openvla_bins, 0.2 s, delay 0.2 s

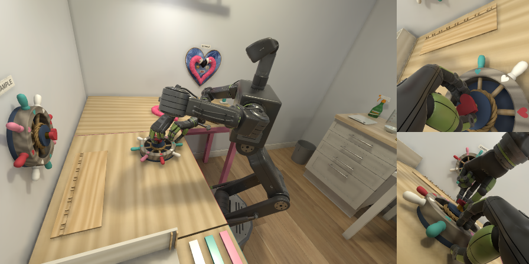R -138 41 993, -59 81 -3, -45 -36 -82, 33, tips 15 24 124, 24 70 125, 6 72 126, -10 41 66, -21 39 60. L -207 38 904, -16 83 54, 63 -34 70, 28, tips 17 -22 125, 24 -67 126, 6 -63 125, -10 -43 56, -22 -42 51. Base. Camera 609, 15 -84 -52

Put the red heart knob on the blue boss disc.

128 128 128 128 128 128 47 128 128 128 128 128 128 127 127 127 128 128 128 128 128 128 128 128 129 115 200 175 32 128 127 127 128 129 128 128 128 128 128 128 128 128 128 128 128 128 128
